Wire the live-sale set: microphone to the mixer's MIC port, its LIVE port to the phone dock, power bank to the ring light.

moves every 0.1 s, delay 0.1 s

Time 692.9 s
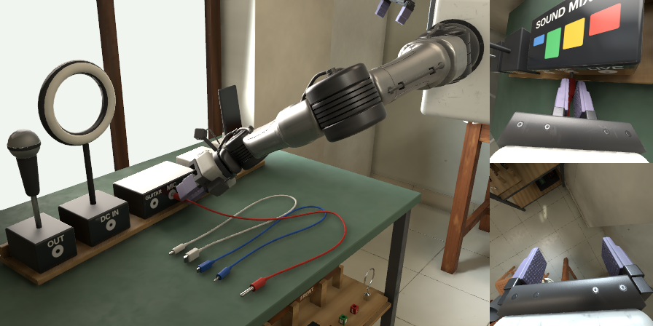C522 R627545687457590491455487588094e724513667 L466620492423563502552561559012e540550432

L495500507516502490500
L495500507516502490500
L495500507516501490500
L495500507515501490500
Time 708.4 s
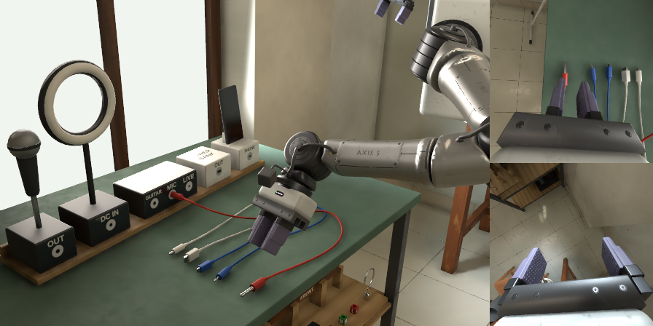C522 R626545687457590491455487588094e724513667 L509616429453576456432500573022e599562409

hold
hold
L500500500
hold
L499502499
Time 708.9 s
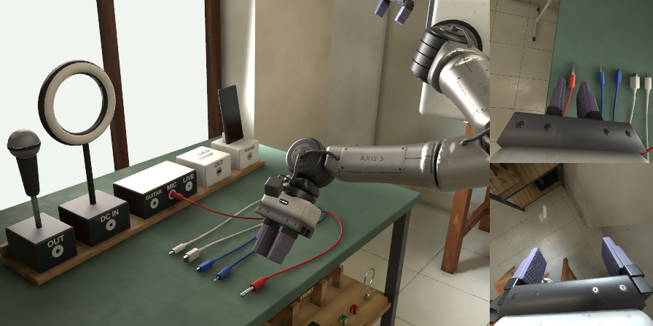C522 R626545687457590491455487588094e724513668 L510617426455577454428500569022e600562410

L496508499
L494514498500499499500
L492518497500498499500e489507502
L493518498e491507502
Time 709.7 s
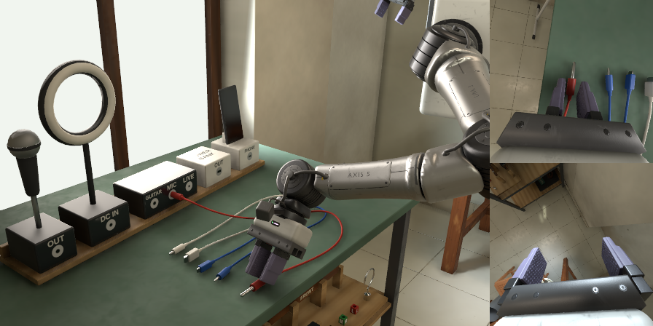C522 R626545687457590491455487588094e724513668 L507628425457577453427501568022e595564410

hold
hold
L500501500501499500478
hold
L500501500500500500500
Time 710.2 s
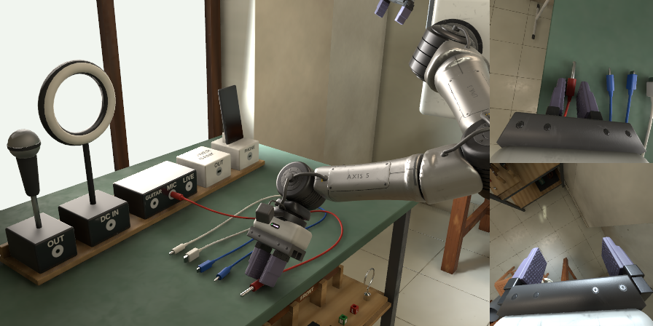C522 R626545687457590491455487588094e724513667 L507628425457577453427500568022e594564410

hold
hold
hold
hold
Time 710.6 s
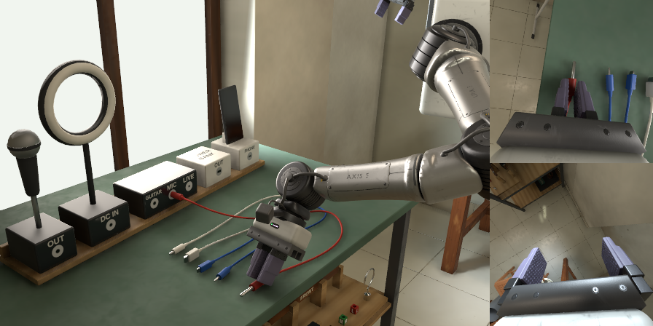C522 R626545687457590491455487588094e724513667 L507628425457577453427500568013e594564410

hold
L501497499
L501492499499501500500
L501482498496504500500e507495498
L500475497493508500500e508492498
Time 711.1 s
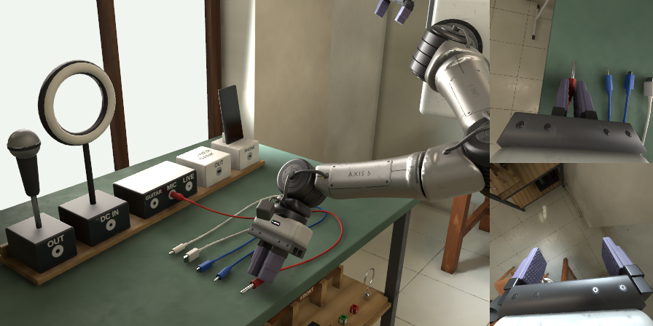C522 R626545687457590491455487588094e724513667 L507626425456577453428501569012e595564410

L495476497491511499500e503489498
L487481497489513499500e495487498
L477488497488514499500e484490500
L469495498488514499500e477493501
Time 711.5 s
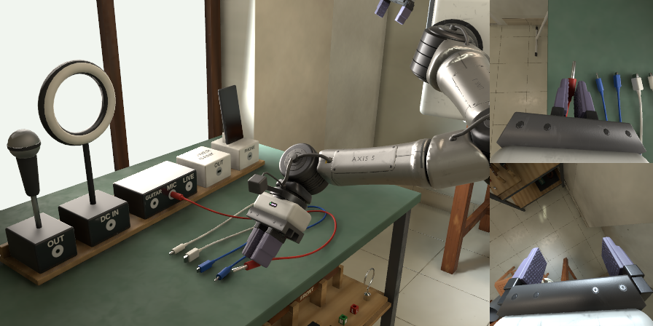C522 R626545687457590491455487588094e724513667 L504617424449570450441513579013e596559409

L466498499488514499500
L466498499488515499500
L466498499488515499500
L466498499488514499500e476496505
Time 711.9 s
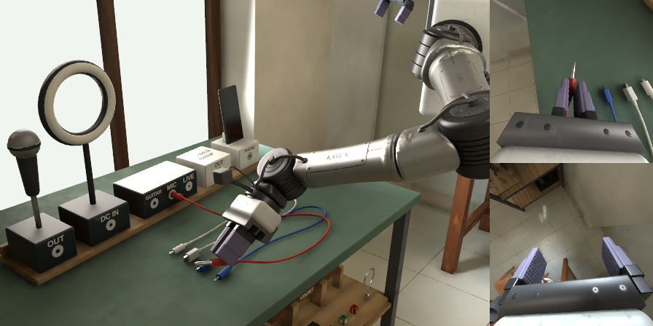C522 R626544687457590491455487588094e724513668 L489616423439562451459529587012e585555410

L466498499488514499500
L466499499488515500500
L466499499488515500500
L466498499488514499500e473489509
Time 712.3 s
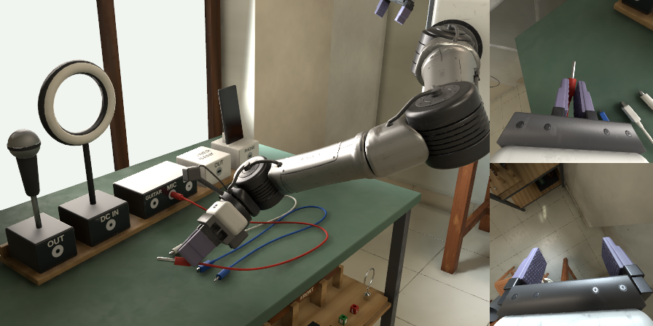C522 R626545687457590491455487588094e724513668 L474615423429554454479545587012e574553413

L467498500488514499500
L467498500488515499500
L467499499488515499500
L467499500488514499500
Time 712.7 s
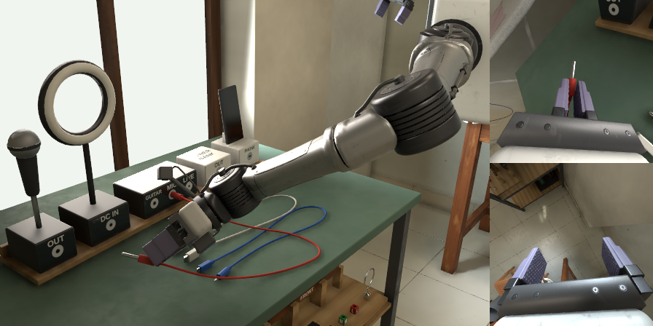C522 R626545687457590491455487588094e724513668 L459614422421547462498561579012e562549417

L467499500488514499500
L466499500488514499500
L468500501487514499500
L470501503488515499500
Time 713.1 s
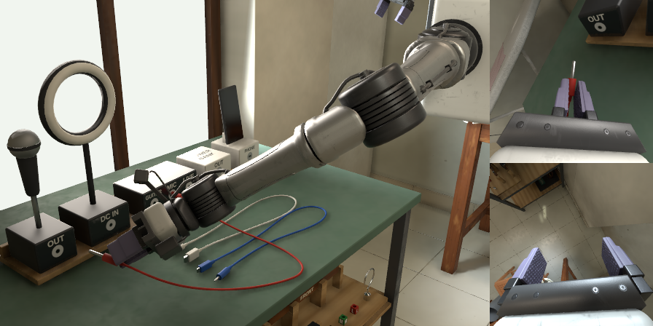C522 R626545687457590491455487588094e724513668 L444614422414542471515574565012e552548423

L473506507488515499500
L477511511488514499500e480508519
L482513513490511499500
L486511512493509499500
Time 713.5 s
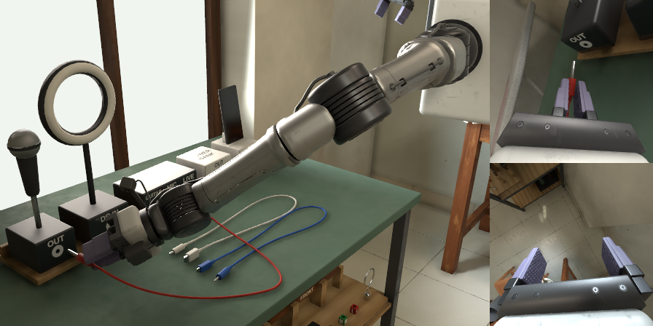C522 R626545687457590491455487588094e724513667 L433618426410540483528584546012e541550431

L489505509496505500500
L493502504
L497500502
L500500501500500500500
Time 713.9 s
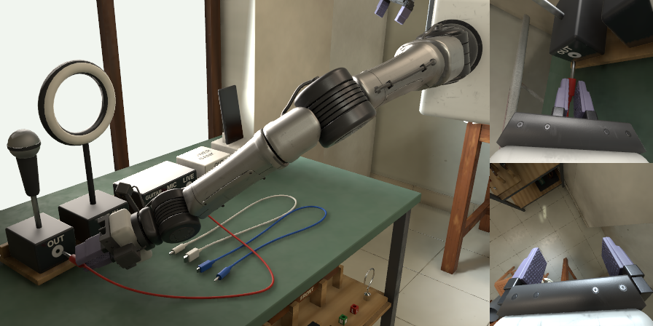C522 R626545687457590491455487588094e724513668 L429620429409539486531586540012e537553435

hold
hold
L497499500
L495499500499500500500
L495500501
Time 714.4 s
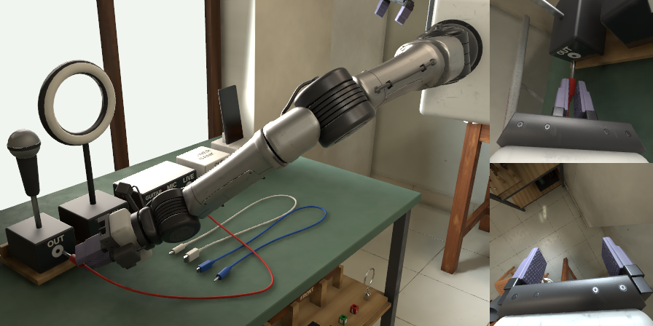C522 R626545687457590491455487588094e724513668 L428620429409539486531586539012e536553436

L495500502
L496500504
L496500504
L494500504
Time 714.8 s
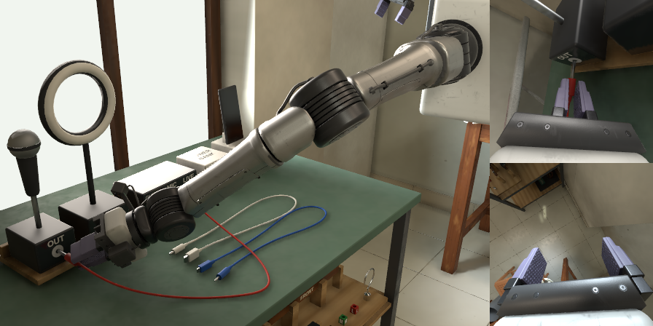C522 R626545687457590491455487588094e724513668 L426620430409539486531587539012e535554438

L493500505
L492500507
L492500507
L491499509
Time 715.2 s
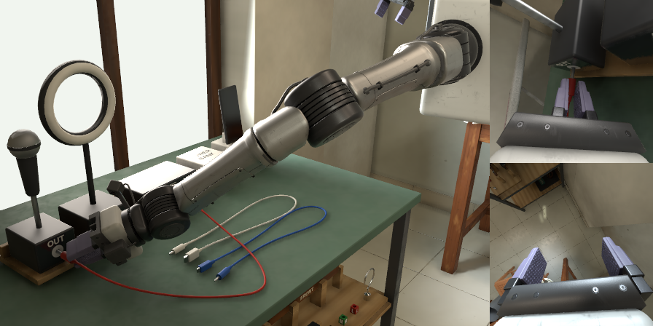C522 R626545687457590491455487588094e724513668 L424620432409539486531587539012e533555440

L490499511501502500500
L491499510
hold
hold
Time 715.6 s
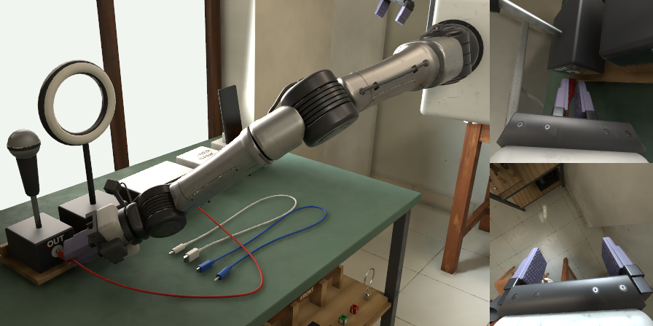C522 R626545687457590491455487588094e724513668 L422620433409539486532587539012e531555442

L494499508
hold
L494499508
L494499508500502501500
L495500508496502504500
L495501508491502508500
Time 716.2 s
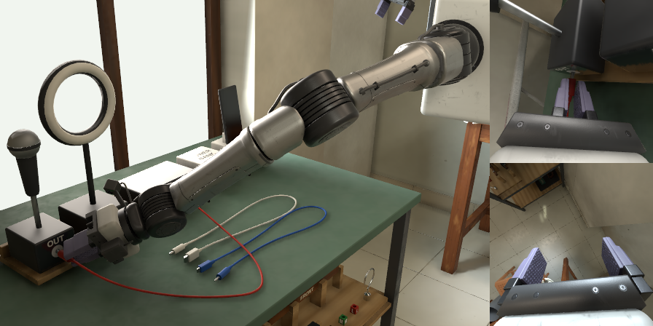C522 R627545687457590491455487588094e724513668 L422620433409539485531587538012e531555442

L495501508488502510500
L495501508489502509500
L495500507499502501500
L495500507509502493500
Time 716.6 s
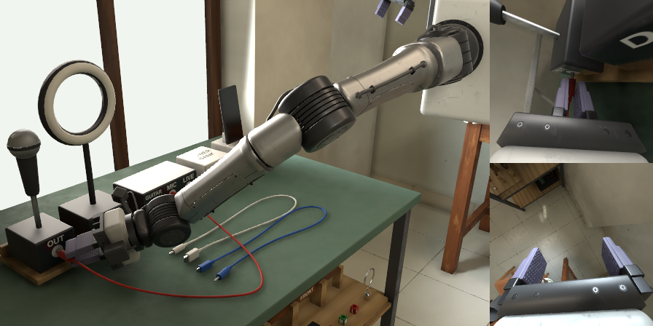C522 R627545687457590491455487588094e724513668 L422620433405526481521594525012e530558444

L495499507514502490500
L495499507515501489500
L495499506515501489500
L495500506515502490500
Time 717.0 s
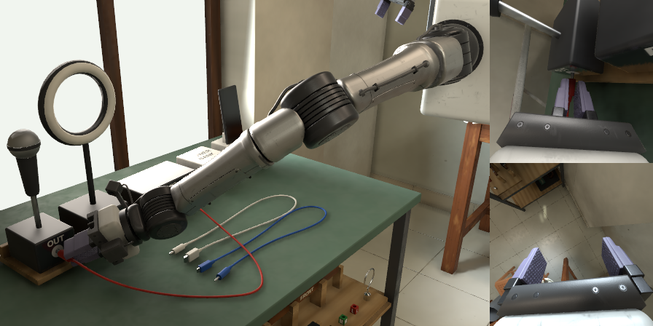C522 R627545687457590491455487588094e724513668 L422620433409539486532587538012e531555442

L495500506515501490500
L496500507515501489500
L495500507515501489500
L495500507513501491500
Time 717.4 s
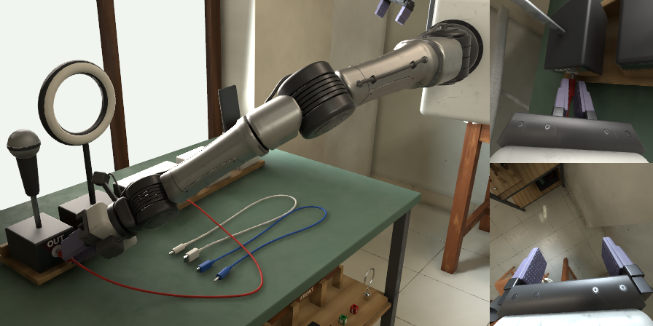C522 R626545687457590491455487588094e724513668 L422620433417555496545571555013e530551443

L496500507503501499500
L496501507492501507500
L496501507487501511500
L497501507486501511500
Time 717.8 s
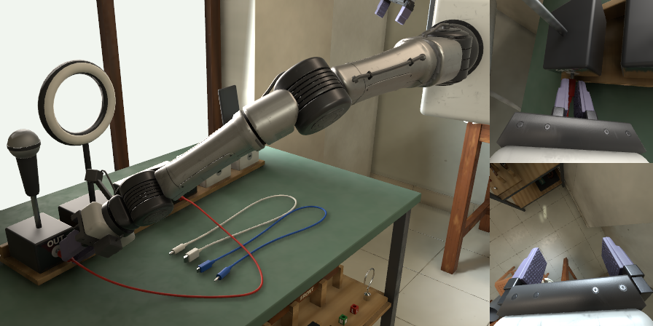C522 R627545687457590491455487588094e724513668 L422620433418557498546568557013e529551444

L496501507486502511500
L496501507487502510500e501510501
L497500507492502506500e498505502
L496500507497502502500e497502503
